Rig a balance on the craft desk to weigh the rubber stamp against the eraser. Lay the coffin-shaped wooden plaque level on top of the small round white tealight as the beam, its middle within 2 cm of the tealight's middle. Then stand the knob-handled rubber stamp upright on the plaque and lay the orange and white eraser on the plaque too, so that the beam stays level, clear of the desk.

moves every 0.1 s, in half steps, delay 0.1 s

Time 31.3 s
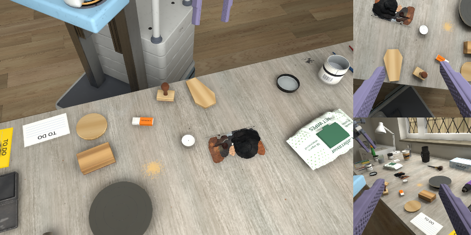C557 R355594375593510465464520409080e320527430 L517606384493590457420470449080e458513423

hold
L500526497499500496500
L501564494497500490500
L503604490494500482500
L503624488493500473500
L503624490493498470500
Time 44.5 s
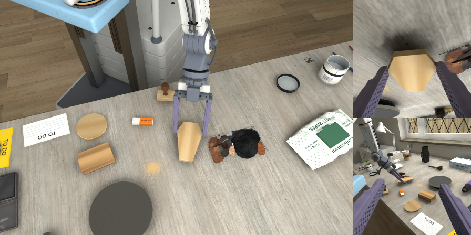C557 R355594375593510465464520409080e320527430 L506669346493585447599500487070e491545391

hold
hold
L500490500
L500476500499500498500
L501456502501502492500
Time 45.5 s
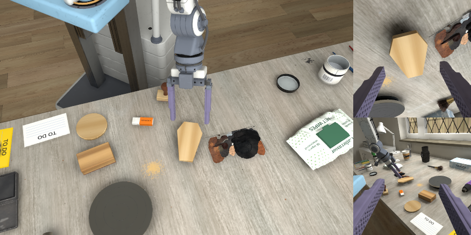C557 R355594375593510465464520409080e320527430 L505654349509591459594479474080e476529394

L470468564557536449500
L462480574562538453500
L458488585567542456500
L454498590572544463500
L452504591573544467500
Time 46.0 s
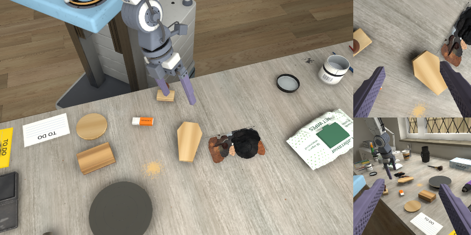C557 R355594375593510465464520409080e320527430 L497649365535594496571471436080e459522391

L453512586573546472500
L459514577567542476500
L467516561559536482500
L479514542541526488500
L489508523523514494500
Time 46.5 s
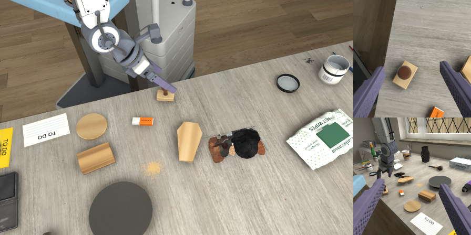C557 R355594375593510465464520409080e320527430 L489652380553581524545497411080e451528378

hold
hold
hold
hold
L507526503501500502476
L513550508
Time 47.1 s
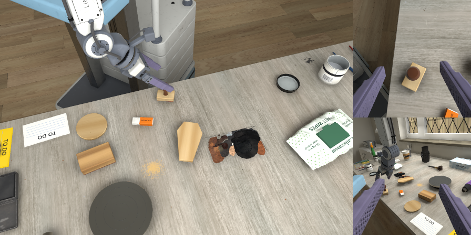C557 R355594375593510465464520409080e320527430 L489653381554580526543500410080e450530376

L513562508
L508554504
L503542500
L501532502
hold
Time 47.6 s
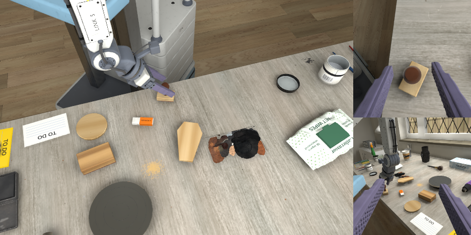C557 R355594375593510465464520409080e320527430 L490663382554580527543501410056e455538368

L500508500
hold
hold
hold
L500500500500502500460
L500500500500502500460
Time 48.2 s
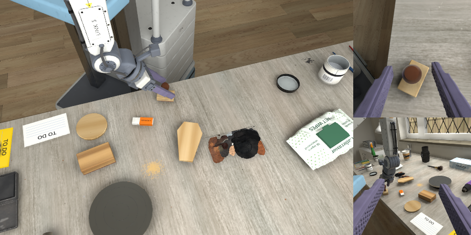C557 R355594375593510465464520409080e320527430 L490665382554580526543501410050e456541367

L500500500500500500460
L500500500500500500475
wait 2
L500488500
L500470500
L501444494
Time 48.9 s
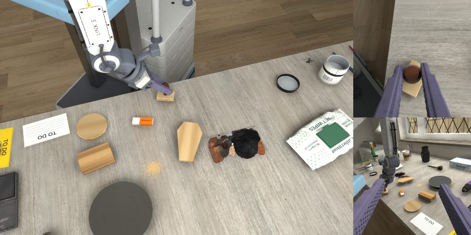C557 R355594375593510465464520409080e320527430 L490664382554580526542501409024e455539368

L505420484
L513414461500502500500
L524424428500504500500
L532448401500504500500
L538472381500504500500
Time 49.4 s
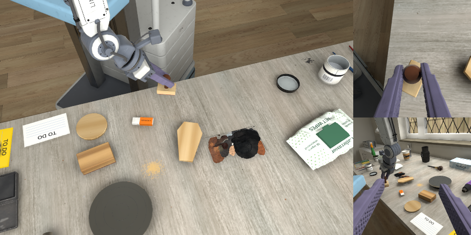C557 R355594375593510465464520409080e320527430 L493649374554580525541500409024e451527378

L542494373500504500500
L542512371500506500500
L538524379
L534532394
L525528422
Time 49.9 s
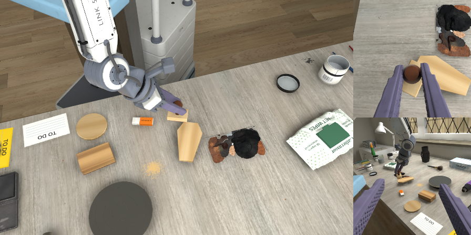C557 R355594375593510465464520409080e320527430 L502649348555580524539501408024e454538368

L514518455
hold
L502502496
hold
hold
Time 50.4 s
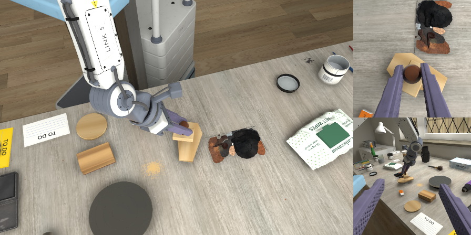C557 R355594375593510465464520409080e320527430 L504652340555580523538501408024e455542365

L510508490
L518516480
L518524477
L513526483
L507524493
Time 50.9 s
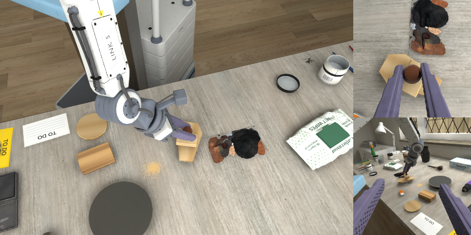C557 R355594375593510465464520409080e320527430 L507656337555580524539501408024e457546363

L505520496
L502514499
hold
hold
hold
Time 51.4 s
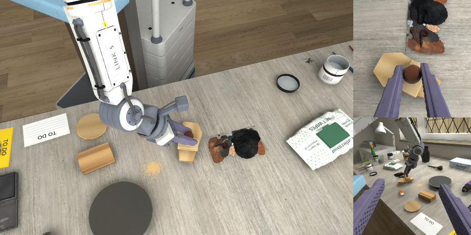C557 R355594375593510465464520409080e320527430 L507659336555580524538501408024e457548362

L500500500500500500522
hold
hold
hold
L500488500
L498470501
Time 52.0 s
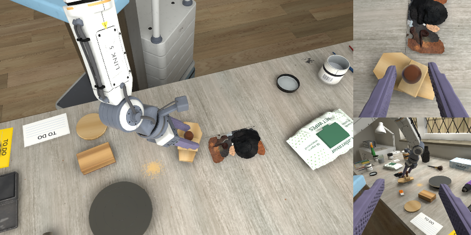C557 R355594375593510465464520409080e320527430 L507658336555580524538501408046e457548362

L489452505500508500500
L473440514500520500500
L448448530499532498500
L421468545499538498500
L402496559500540500500
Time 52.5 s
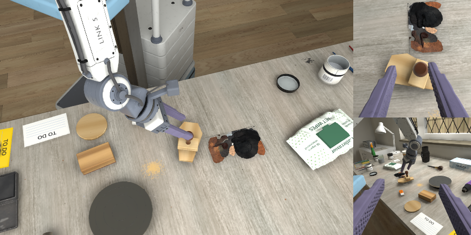C557 R355594375593510465464520409080e320527430 L500648340559580514524500403046e451536369

L393518563500536500500
L392534566500532500500
L395548563500528500500
L408554557501522502500
L425558547501518502500
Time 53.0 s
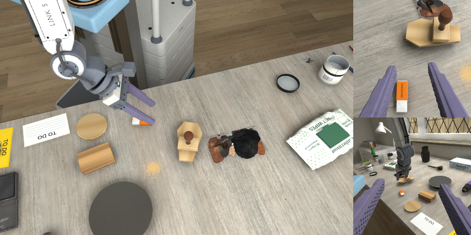C557 R355594375593510465464520409080e320527430 L478655354561579500500500400046e438533369

L449548532
L471530518
L487512507498502501500
L497502502
hold
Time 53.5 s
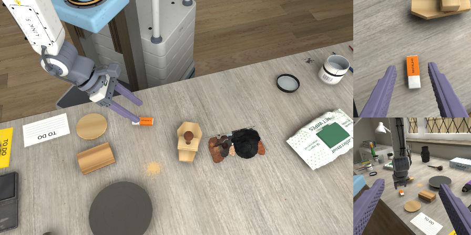C557 R355594375593510465464520409080e320527430 L471661358560580496495499400046e432537365

hold
L512522499503498500500
L519542499
L519554499
L512548499
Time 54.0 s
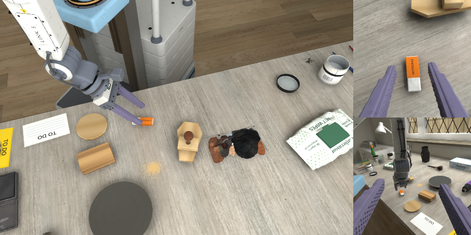C557 R355594375593510465464520409080e320527430 L473667358560580498496501400046e435543361

L504536499
L502528499
hold
L500508500
hold
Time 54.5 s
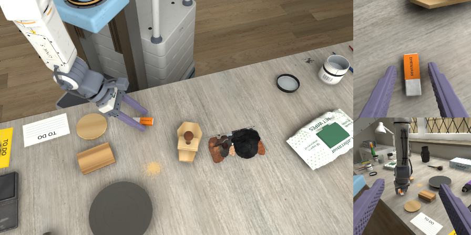C557 R355594375593510465464520409080e320527430 L474672357560580498495501400046e435548357

hold
L500500500500500500460
L500500500500500500460
L500500500500500500466
hold
L500498500
L500484500
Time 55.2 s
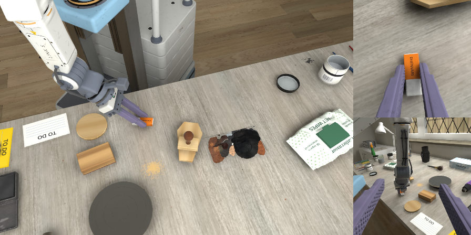C557 R355594375593510465464520409080e320527430 L474673357560580498496500400021e435548357

L500466500
L506440498
L516424495500502500500
L542422489500504500500
L569432482500508500500
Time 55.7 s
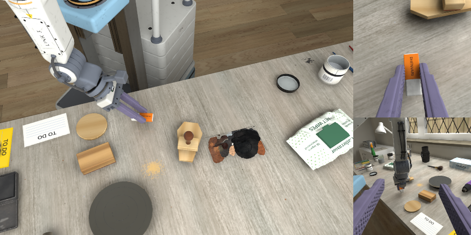C557 R355594375593510465464520409080e320527430 L475662357560580497495500400021e438537366

L593456475500508500500
L606478473500508500500
L612498471499508498500
L609512473
L596522475499506498500
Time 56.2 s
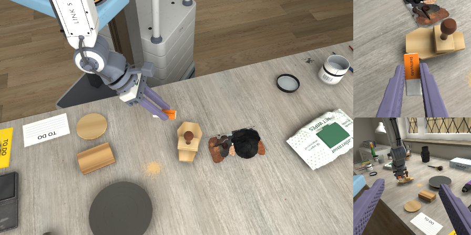C557 R355594375593510465464520409080e320527430 L496656352559580494489500401021e454534372

L578524478
L549518486
L524510492500502500500
hold
hold
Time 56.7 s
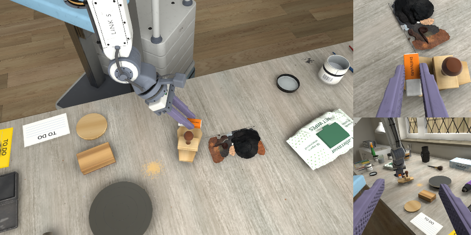C557 R355594375593510465464520409080e320527430 L508660348560580492487500401021e461538371

hold
L498516501
L500532503500502500500
L500538503
L501530502
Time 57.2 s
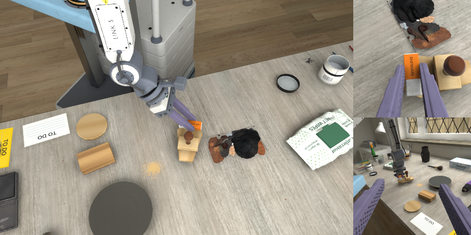C557 R355594375593510465464520409080e320527430 L508664348560580492486500401021e463541369

L500518500500502500500
hold
hold
hold
L500500500500500500510
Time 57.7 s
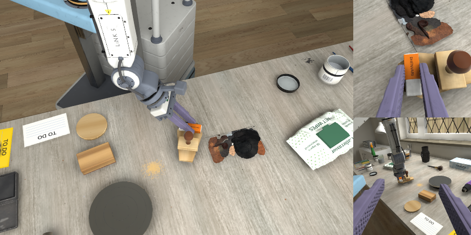C557 R355594375593510465464520409080e320527430 L508666348559580491485500401021e463543368

hold
hold
hold
L500496500
L500482500
L500460500
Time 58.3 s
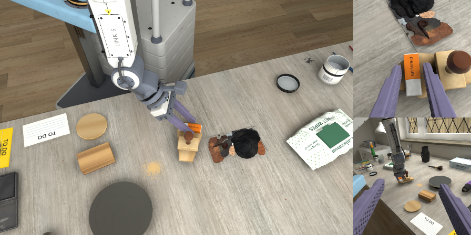C557 R355594375593510465464520409080e320527430 L508665348560580491485500401031e463543368

L498428501
L496402501
L487386502
L474384504
L453412507
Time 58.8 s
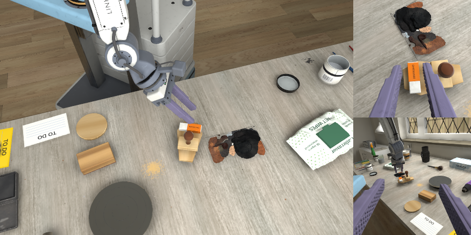C557 R355594375593510465464520409080e320527430 L506646348560580491485500401031e456527381

L443446509
L453478507
hold
L491498501
hold
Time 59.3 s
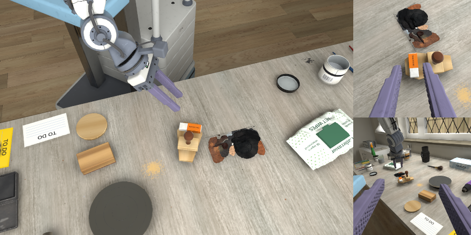C557 R355594375593510465464520409080e320527430 L498639350560580491485500401031e449522386

hold
hold
hold
hold
hold
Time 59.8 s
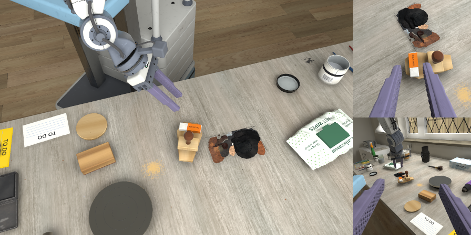C557 R355594375593510465464520409080e320527430 L498639350559580491485500401031e449522386

hold
hold
hold
hold
hold
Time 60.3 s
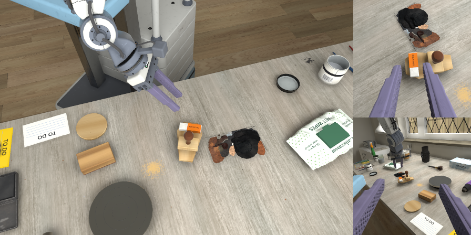C557 R355594375593510465464520409080e320527430 L498639350559580491485500401031e449522386

done
